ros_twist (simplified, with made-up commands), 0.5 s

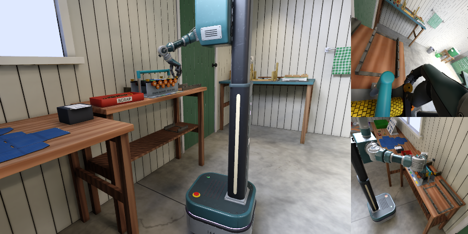R 473 -321 947, 0 -1 -100, -59 -81 1, 17, tips 10 31 123, 25 60 125, 7 65 126, -10 43 56, -22 42 51. Base. Camera -290 1073 1015, 47 -84 -25, -88 -48 -4

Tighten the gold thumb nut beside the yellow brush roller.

twist: {linear: {x: -0.001, y: 0.001, z: 0.001}, angular: {x: 0.00, y: 0.00, z: 0.00}}
gripper: {position: 0.020}
thumb: {thumb_x: -0.021, thumb_y: -0.067, thumb_z: 0.027}
index: {index_x: 0.010, index_y: 0.034, index_z: 0.013}
middle: {middle_x: 0.003, middle_y: 0.042, middle_z: 0.016}
ring: {ring_x: 0.000, ring_y: 0.000, ring_z: 0.000}
little: {little_x: 0.000, little_y: 0.000, little_z: 0.000}
cmd_vel: {linear: {x: 0.000, y: 0.000}, angular: {z: 0.000}}
